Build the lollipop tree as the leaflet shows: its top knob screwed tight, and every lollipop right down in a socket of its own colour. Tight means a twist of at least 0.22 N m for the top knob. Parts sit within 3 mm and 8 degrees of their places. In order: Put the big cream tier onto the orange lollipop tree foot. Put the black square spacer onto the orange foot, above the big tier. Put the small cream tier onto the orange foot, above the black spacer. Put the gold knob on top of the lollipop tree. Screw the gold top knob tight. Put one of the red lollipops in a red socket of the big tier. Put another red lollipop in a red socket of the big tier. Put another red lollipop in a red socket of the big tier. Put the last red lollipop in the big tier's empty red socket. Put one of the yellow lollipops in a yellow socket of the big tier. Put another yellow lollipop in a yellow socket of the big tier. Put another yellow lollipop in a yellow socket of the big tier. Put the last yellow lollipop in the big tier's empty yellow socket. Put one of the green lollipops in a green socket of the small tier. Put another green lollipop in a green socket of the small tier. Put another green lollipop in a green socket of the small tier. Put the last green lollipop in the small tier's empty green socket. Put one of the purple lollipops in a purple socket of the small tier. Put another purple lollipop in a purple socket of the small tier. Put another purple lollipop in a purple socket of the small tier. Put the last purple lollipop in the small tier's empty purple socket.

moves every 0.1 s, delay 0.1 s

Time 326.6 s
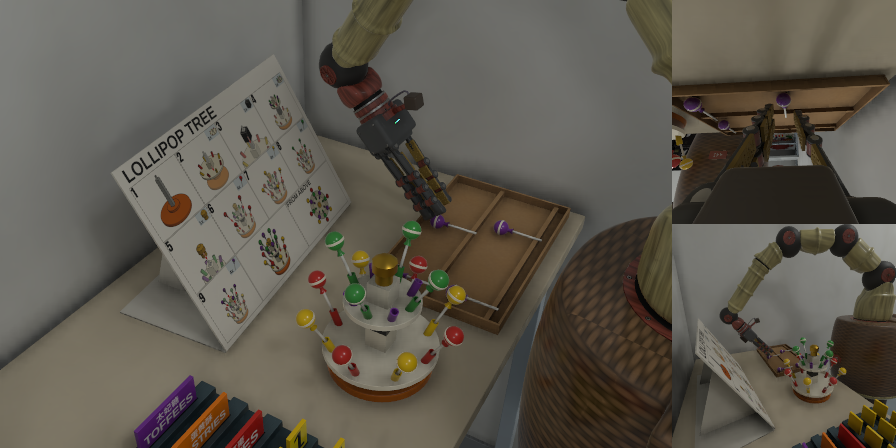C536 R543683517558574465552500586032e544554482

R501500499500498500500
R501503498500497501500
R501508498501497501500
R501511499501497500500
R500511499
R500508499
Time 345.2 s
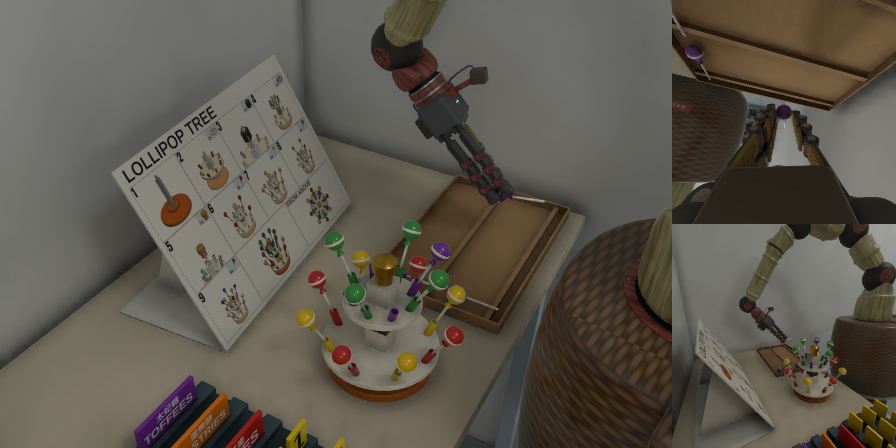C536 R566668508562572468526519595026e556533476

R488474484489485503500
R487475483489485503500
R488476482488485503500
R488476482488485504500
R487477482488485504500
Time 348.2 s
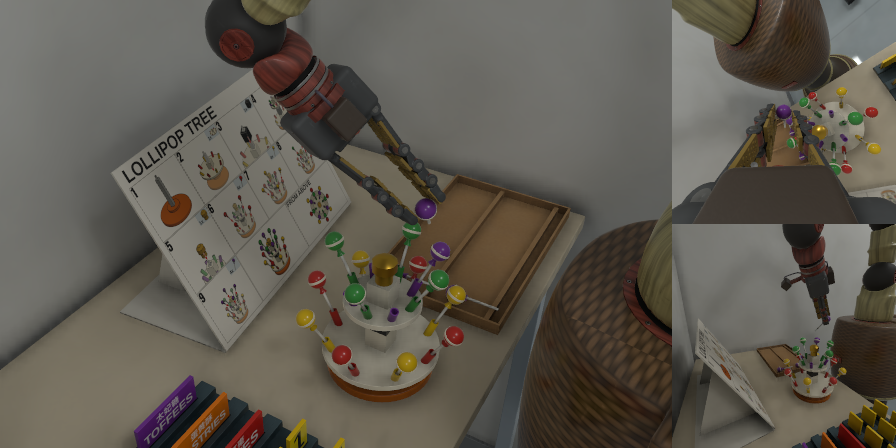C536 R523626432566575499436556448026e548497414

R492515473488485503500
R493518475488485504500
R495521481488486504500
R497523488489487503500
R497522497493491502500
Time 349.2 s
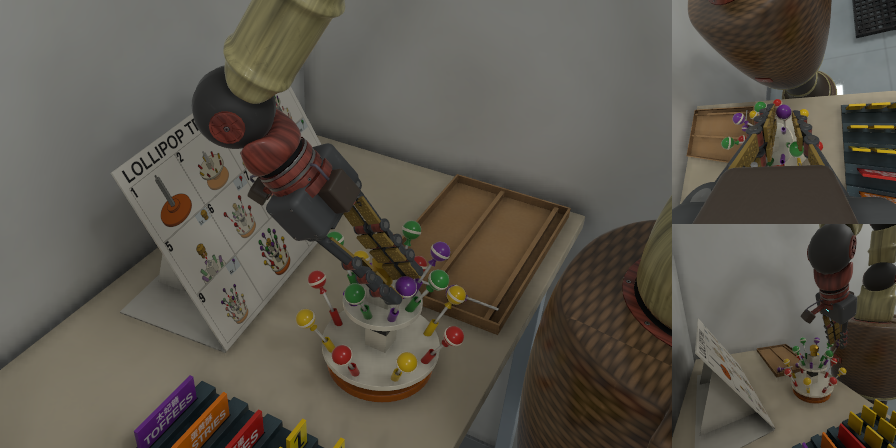C536 R518643418561580501458533415026e539503408

hold
hold
R501499501
R502499502
hold
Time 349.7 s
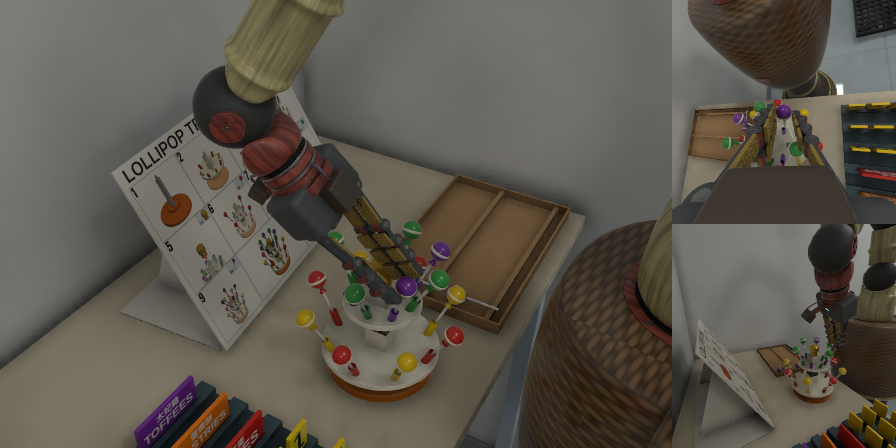C536 R518643418561580501458533415026e539503408

hold
hold
hold
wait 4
R501501503
R501504505
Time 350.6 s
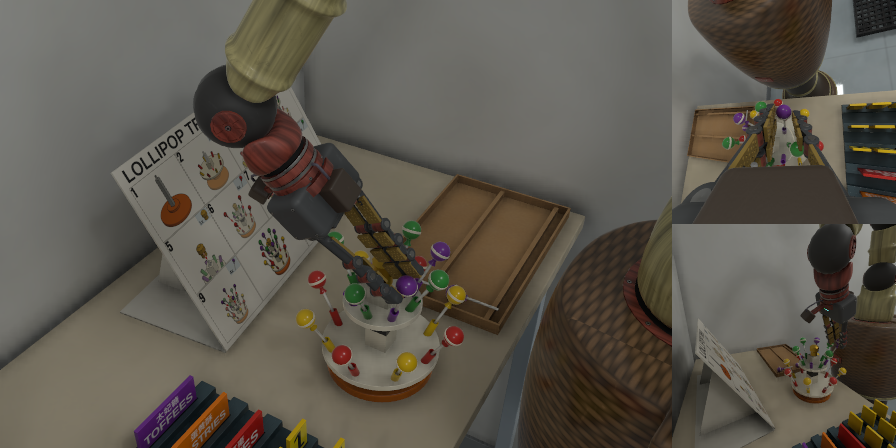C536 R518643418561580501458533415026e539503409

R501507506
R500509505
R500510505
R501510505
R501505503
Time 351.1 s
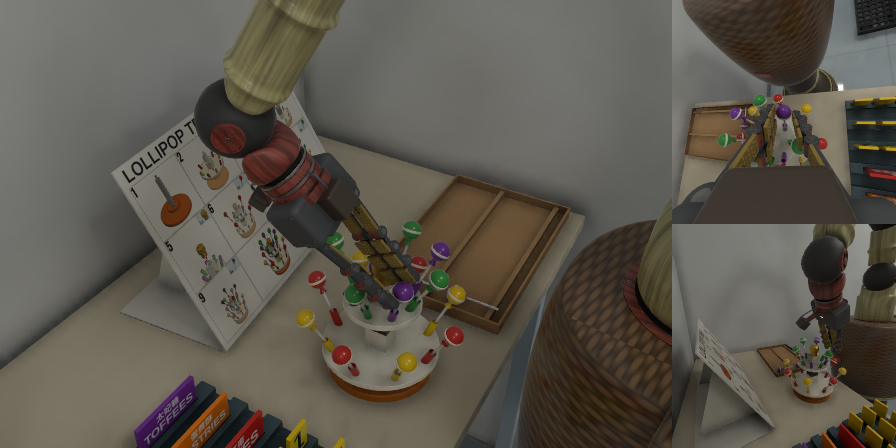C536 R517648421561579501458533415026e536507410

hold
hold
R502499500
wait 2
R502499500500500500515
R502499500500500500506
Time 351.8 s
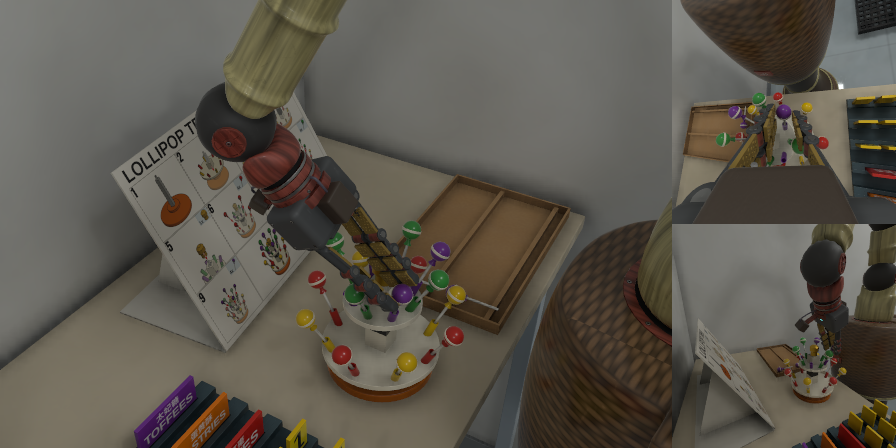C536 R517649422561580501458533415026e535507411

hold
hold
hold
hold
R500494499
R499486496
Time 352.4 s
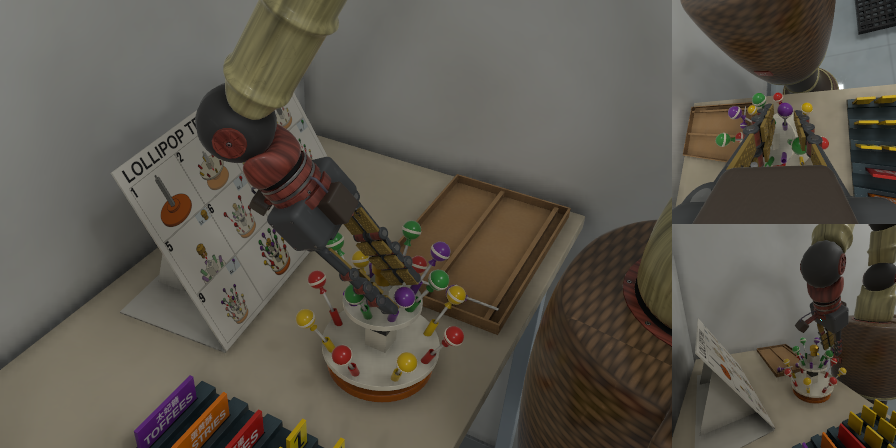C536 R517649422561579501458533415032e535507411

R499480495502503500500
R499480496505507499500
R499482498508511498500
R500482500510514498500
R501482502511516498500
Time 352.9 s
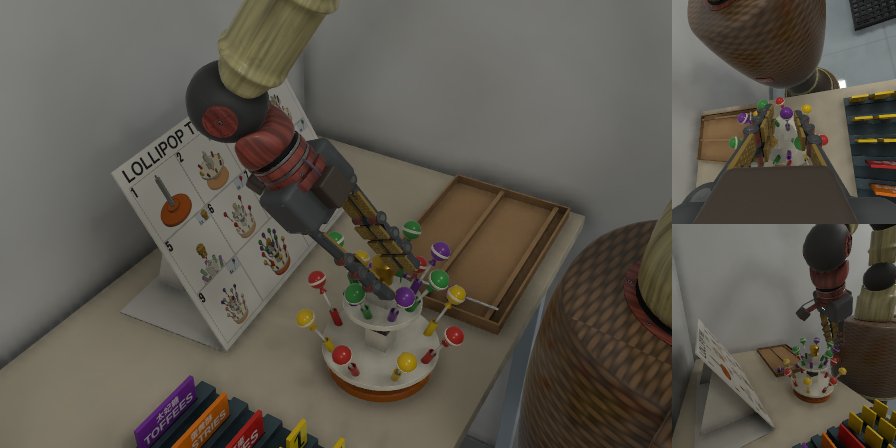C536 R516641420562579501451539422032e538504409

R503482504511516498500
R505482506511516497500
R507483508511516497500
R508485510511515497500
R510487512511515497500
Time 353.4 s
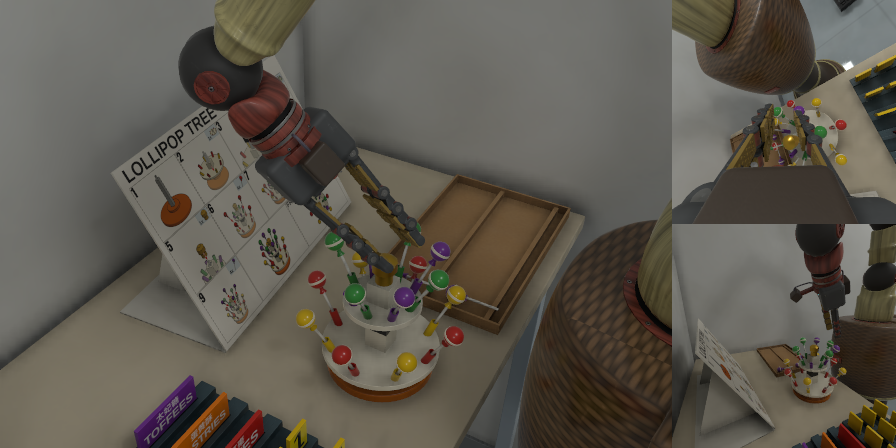C536 R517632422564576498434555449032e542501411

R511490513511516497500
R512492514510516497500
R512494515510515498500
R512495516511515498500
R513497516511515497500
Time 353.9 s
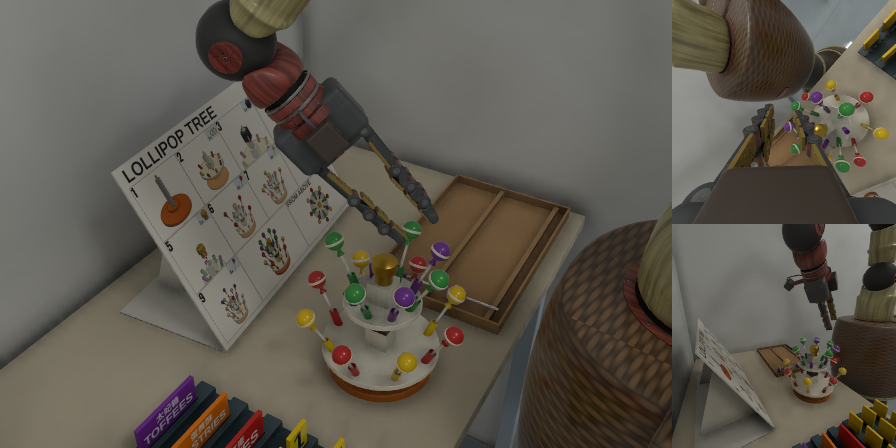C536 R522628429567574494426565481032e545499415

R513499516511516497500
R513501516511516497500
R513502516511515497500
R514503516511515497500
R514504516511516497500
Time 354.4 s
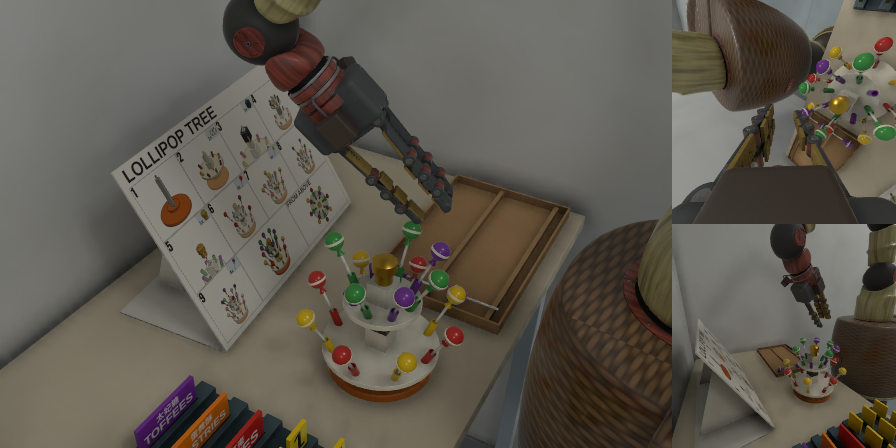C536 R528628438568573489429569516032e547499420

R514505517510516497500
R513507517510515497500
R513508516511515497500
R513509516511515497500
R513510516511516497500
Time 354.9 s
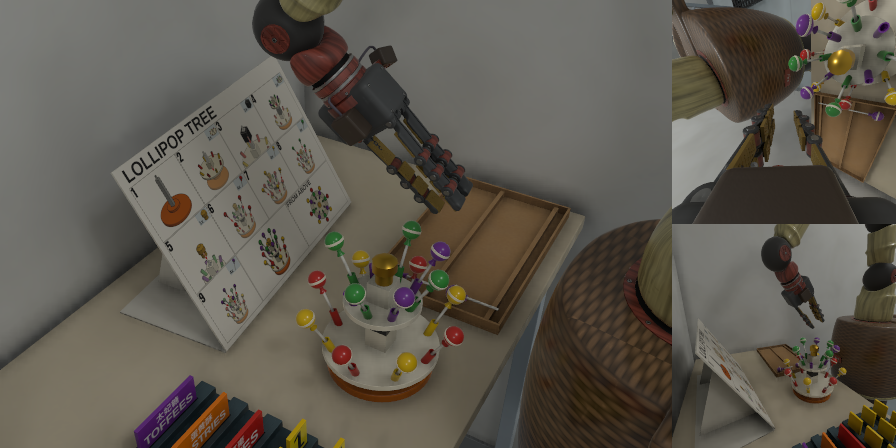C536 R534632447568571483443566549032e548501428

R512511516511516497500
R512513516510515497500
R512514515510515497500
R511514515511515496500
R511515514511516496500
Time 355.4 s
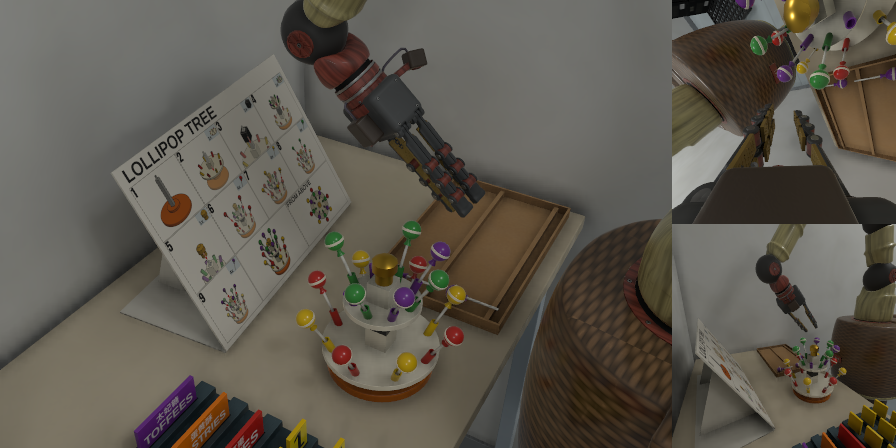C536 R540639455566571476465557574032e547506436

R510517514511516497500
R510519514511515497500
R509520513510515497500
R508521512510515496500
R507522512511515496500
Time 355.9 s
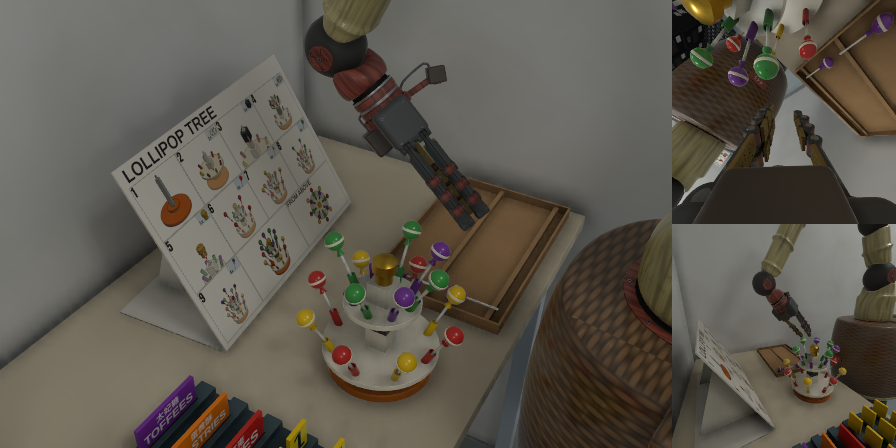C536 R545649462563572471493542590032e546512445

R506523511511515496500
R505525509511515496500
R504526508511515496500
R502527506511515496500
R499528505511515496500
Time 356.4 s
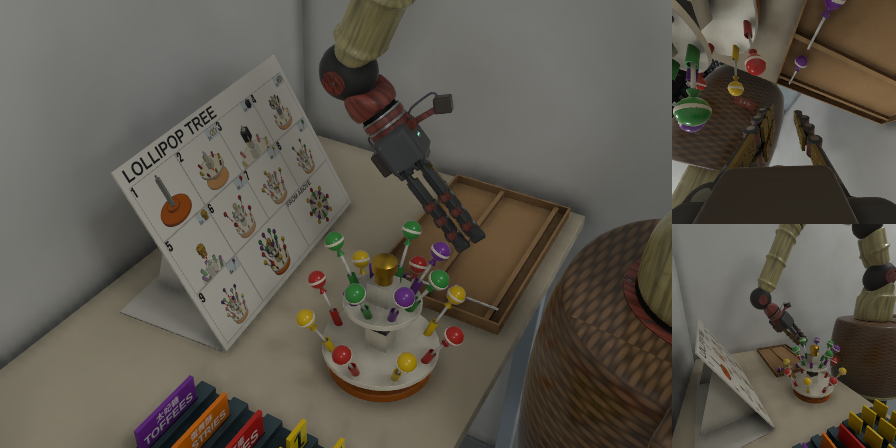C536 R547663468561572468522523595032e544522454

R498530503511515496500
R496530501511515496500
R496527500510512496500
R498522499507507498500
R500515499503503499500
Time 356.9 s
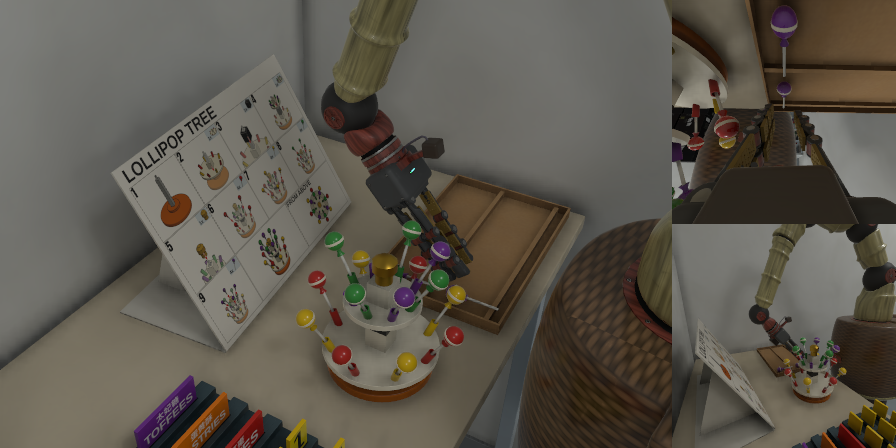C536 R545679470558574466548502588032e539534460

R501506499501501500500
R501501500
hold
hold
R501504500500500501496
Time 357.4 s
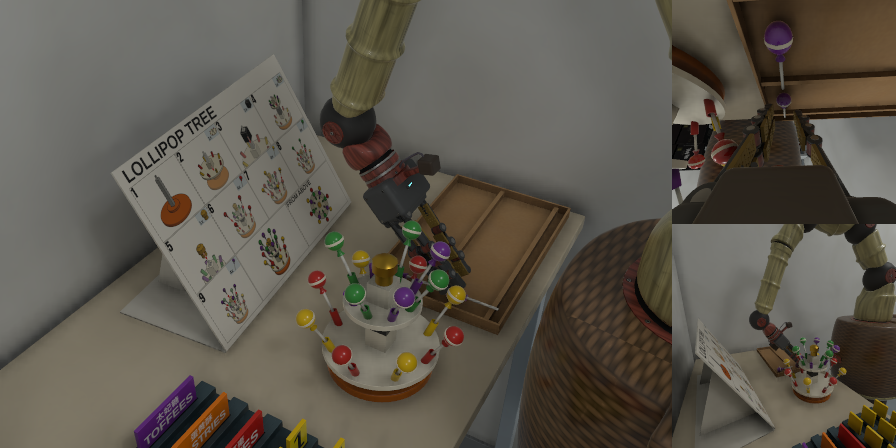C536 R545684469558574466551499586032e538537461

R500511501
R501514501500500501500
R501512501
R501507500
hold
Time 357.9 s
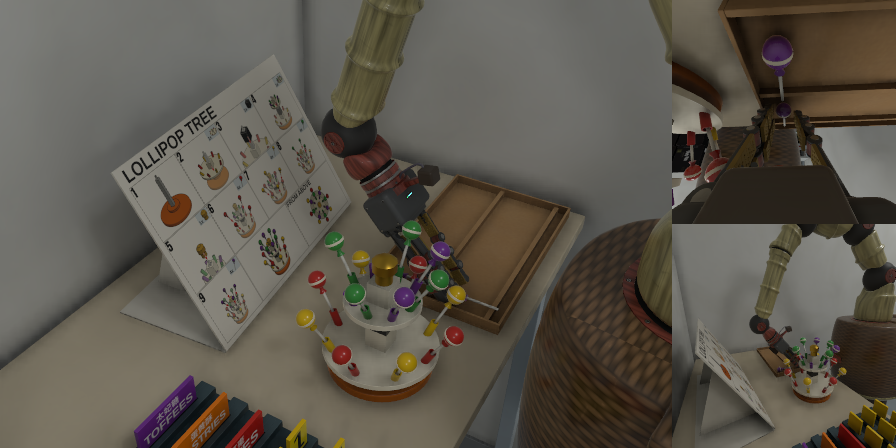C536 R545689470558574466551500586031e536541463

hold
hold
hold
R501499499500500500495
hold
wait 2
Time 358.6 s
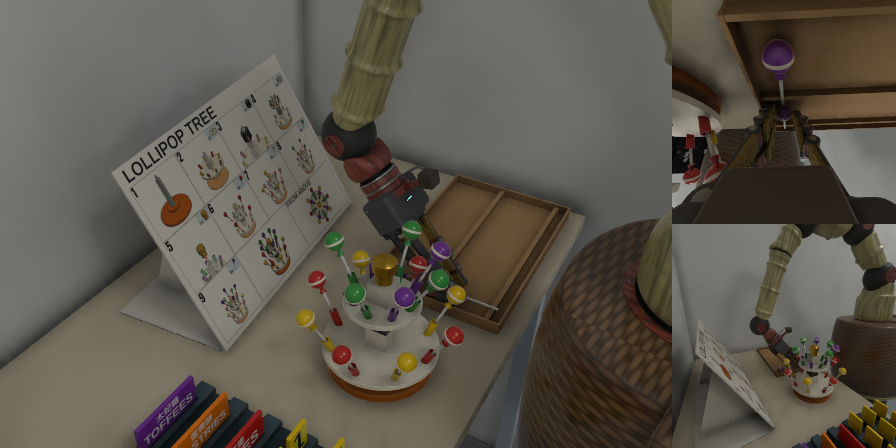C536 R545690470557575466551500586028e536542463

hold
R501498500500500500504
hold
hold
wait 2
R501491500
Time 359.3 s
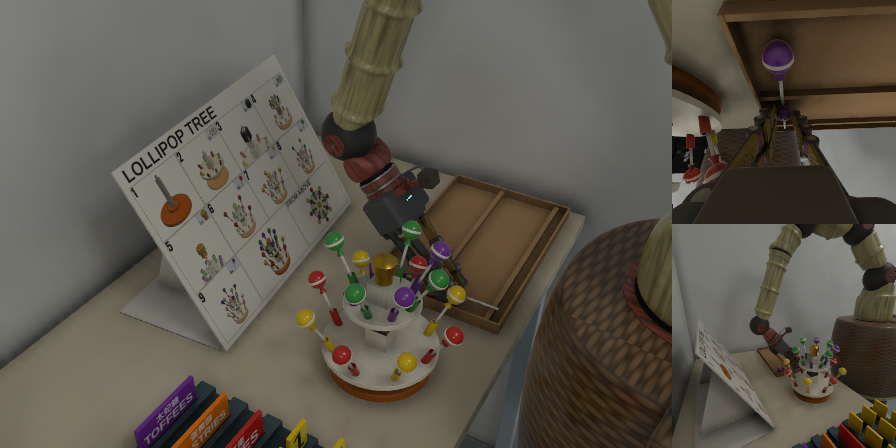C536 R545690470557575466551500586026e536542463

R501481500
R501470500503501502500
R502463498506502503500
R501455498511504504500
R500450497514505505500
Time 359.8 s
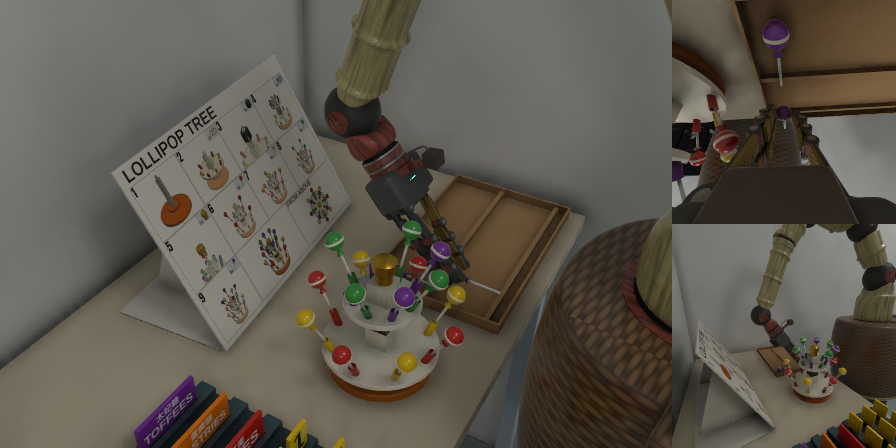C536 R545679470555578469552497586026e541530458

R497448496516505506500
R495449494517505506500
R492451492517505506500
R490452491516505506500
R487454488516505506500
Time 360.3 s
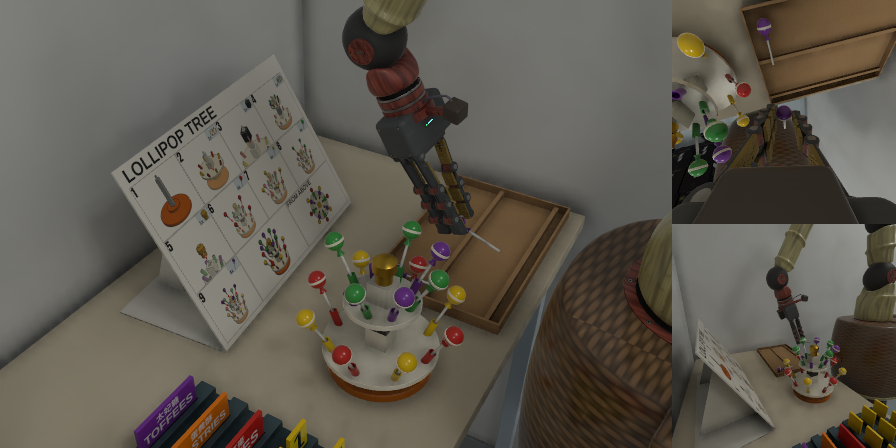C536 R543653467543590491560479577026e558503436

R484456486516504506500
R480460483517503506500
R478463480517504507500
R475468477516504507500
R472472476516503507500
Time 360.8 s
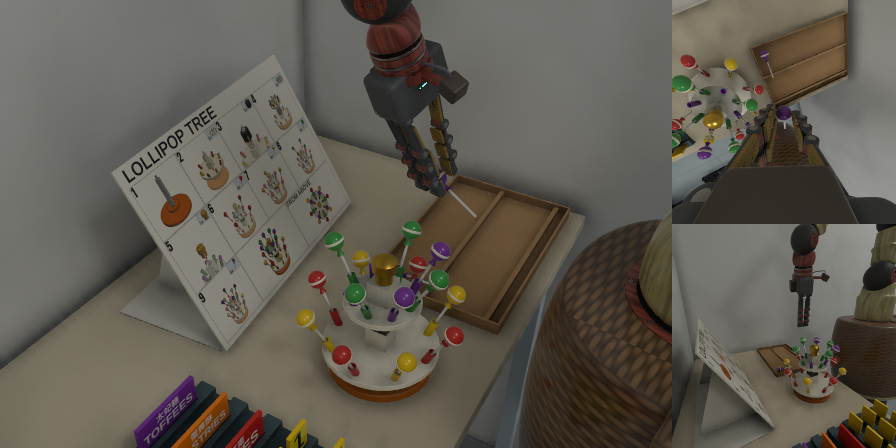C536 R533631459532593518569464563026e574489414

R470478475516503507500
R468484473517503508500
R466492472517503508500
R466499471516502508500
R466507472516502508500
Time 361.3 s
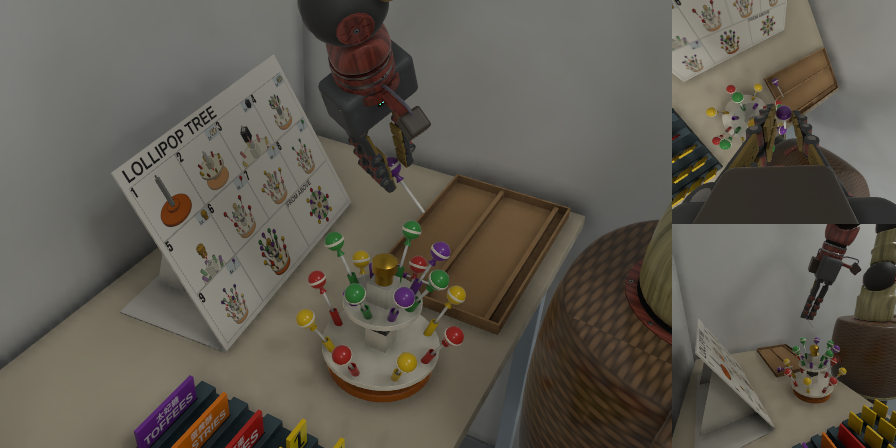C536 R516621445521586546577457546026e576488403

R468514473517502508500
R471522475517502508500
R475528478516502509500
R483533484516501509500
R492535490514501508500
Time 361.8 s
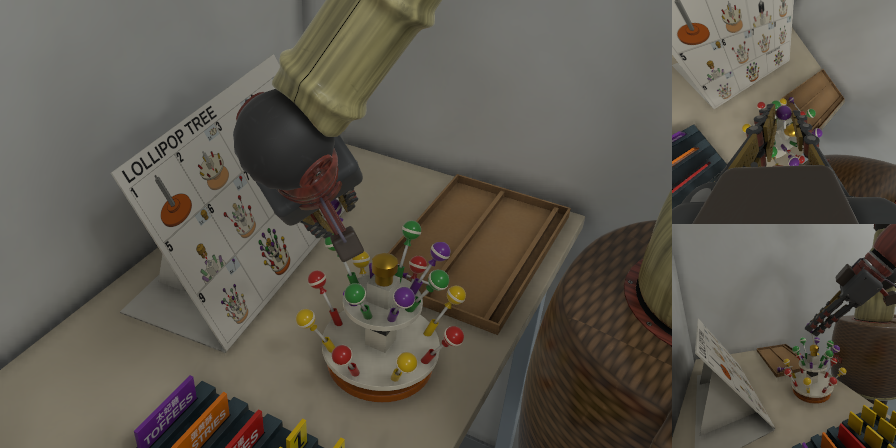C536 R498630431512570570585456529026e556500392

R501529496509500505500
R507520501
R507510502500500501500
hold
Re502504501
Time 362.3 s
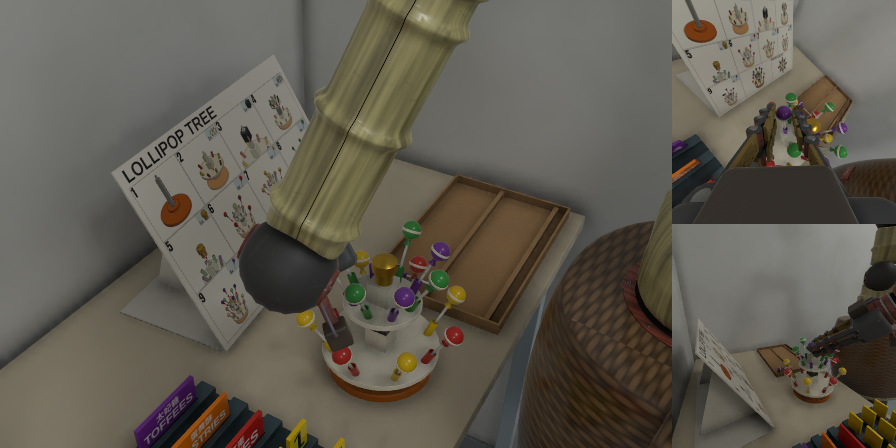C536 R497643428508560579588459522026e545511386

hold
hold
hold
hold
hold
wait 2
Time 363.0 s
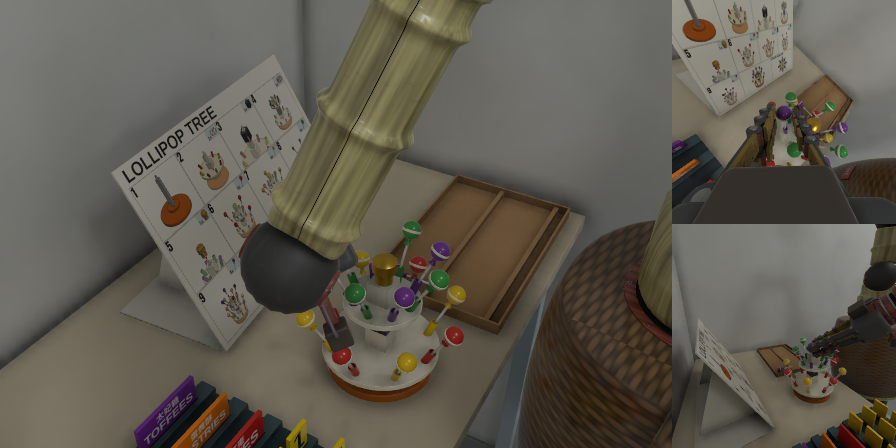C536 R497644428508560579589459522026e545512386

R503500501
R504503502
R505505503
R505505502
R505506501
R505508500
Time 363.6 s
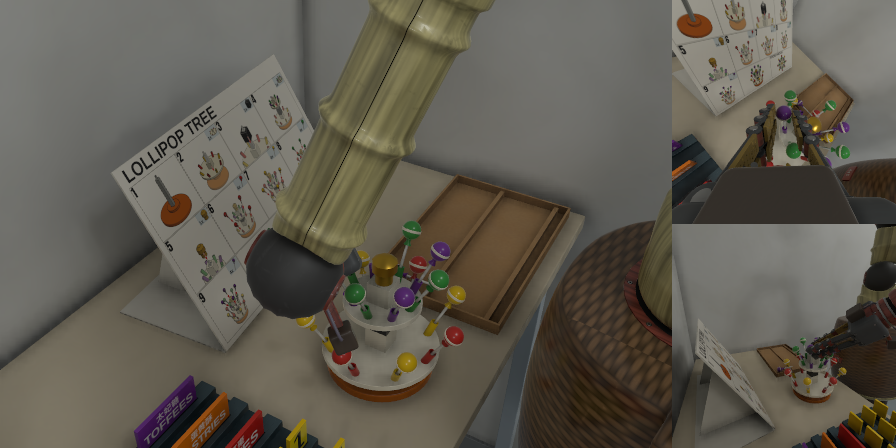C536 R498646429508560579588459522026e545513386

R506508501
R505506501
R504503501
hold
hold
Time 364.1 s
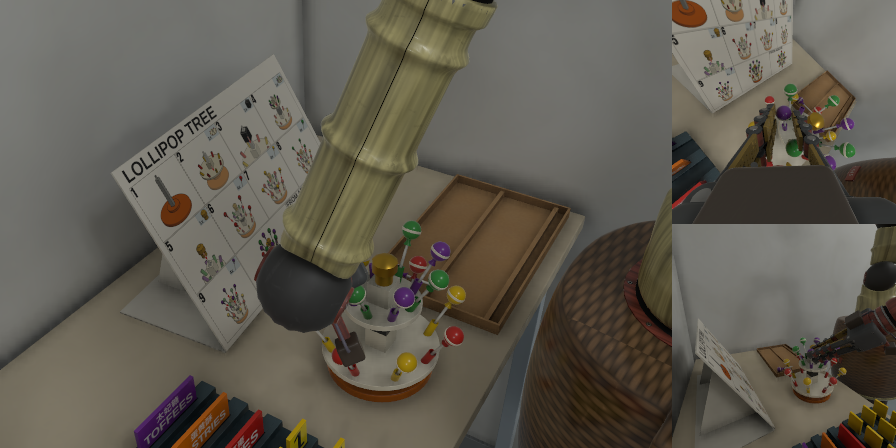C536 R500650429508560579589459522026e543515386

R502499500500500500515
R502499500500500500506
hold
hold
hold
hold
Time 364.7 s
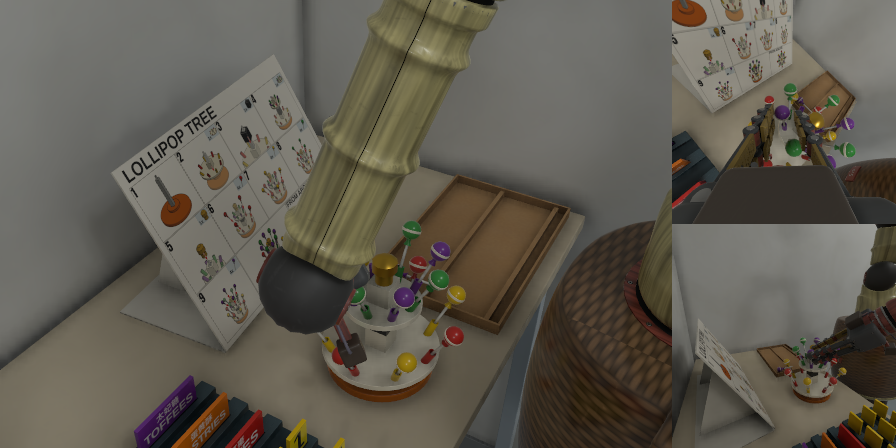C536 R500650429508560579588459522032e543515385

R500494498
R498487494
R497476494498499499500
R497464499494499496500
R502459512490498493500
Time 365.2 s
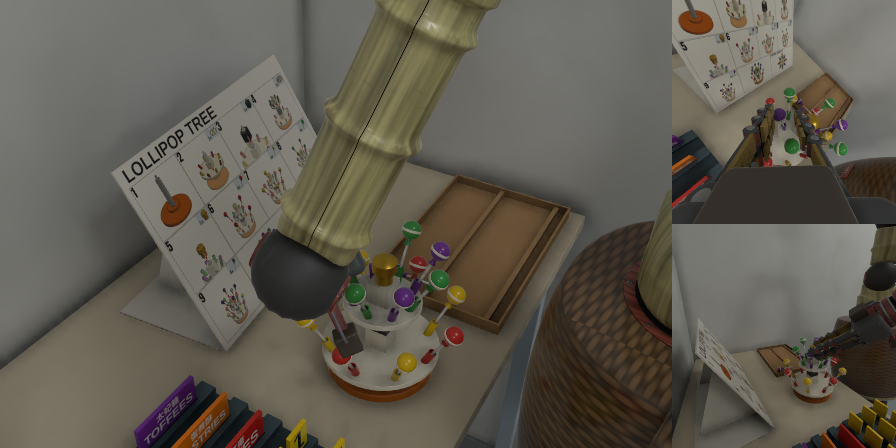C536 R499643427508562578588458524032e546512385

R510462529487497492500
R517473542486497491500
R520487548485497491500
R521501547484497490500
R520510543483497491500
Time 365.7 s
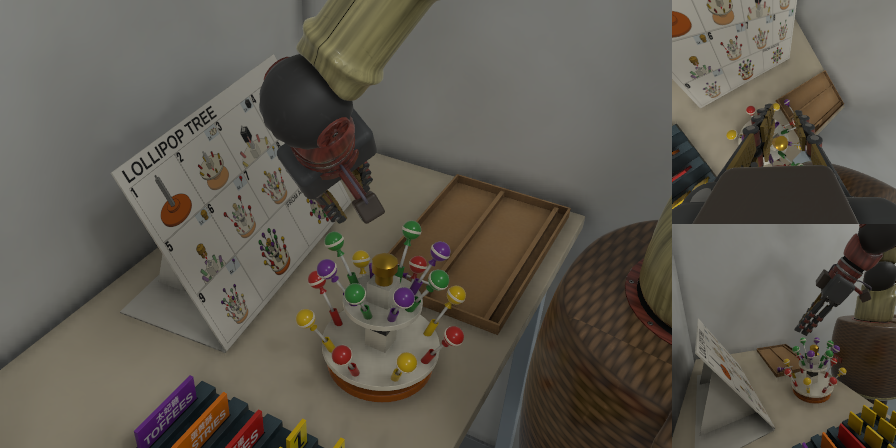C536 R505631446515578560579454541032e562497399

R519517539483497491500
R519522535484497492500
R518524531484497492500
R516525527483497493500
R514527525483496493500
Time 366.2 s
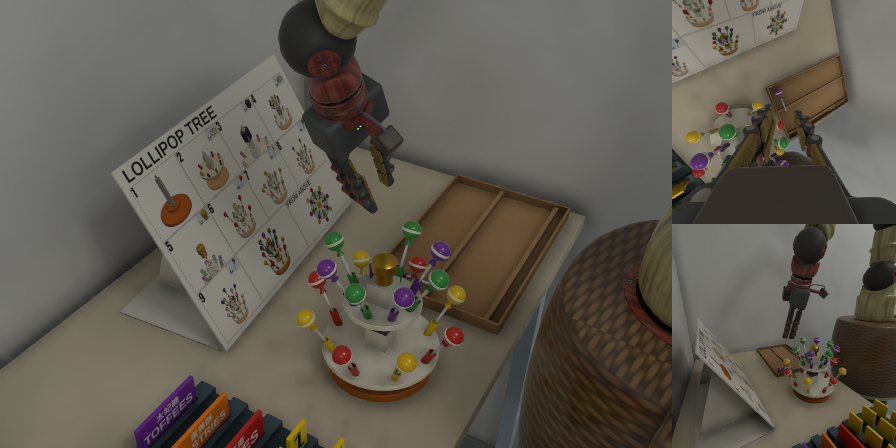C536 R514642465526590534569458559032e559497415

R513529523483496493500
R512529520483496493500
R511529517483496494500
R511529515483496494500
R510530513482496494500
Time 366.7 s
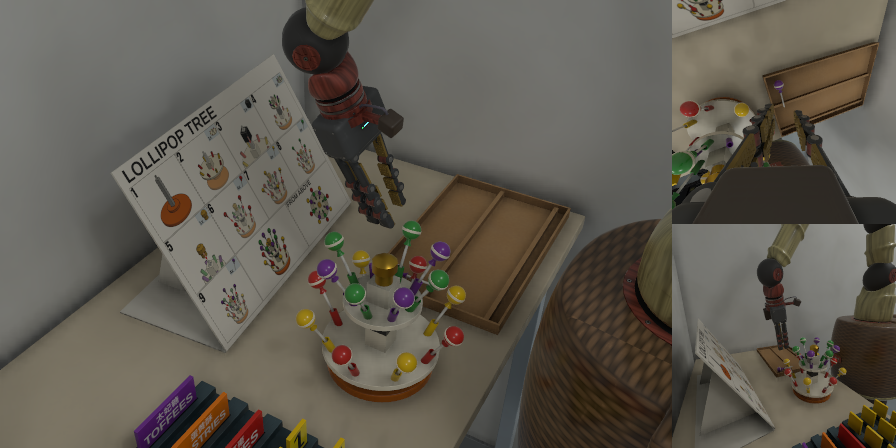C536 R520658476537593505560472575032e548507435

R508530512482496494500
R507530511483496494500
R506530509483496494500
R505529506483496494500
R505527504486497495500
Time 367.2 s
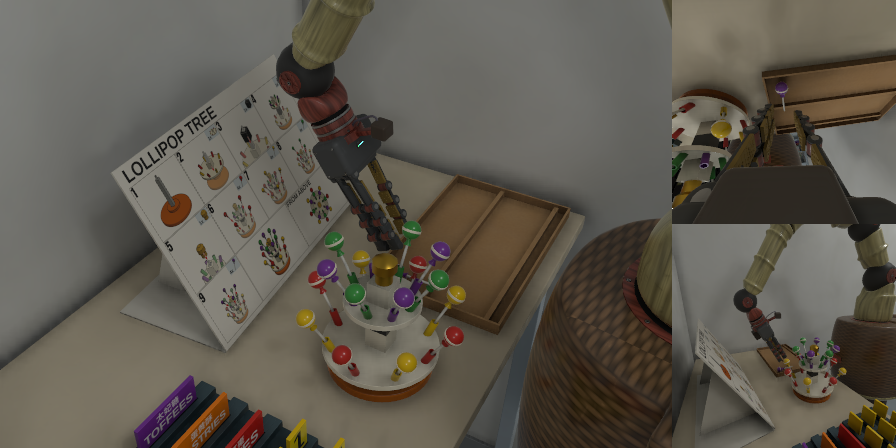C536 R523675481549585478552492585032e537527455

R503522502491498497500
R502514500496499499500
R501505500
R501500500
R501499500500500500500
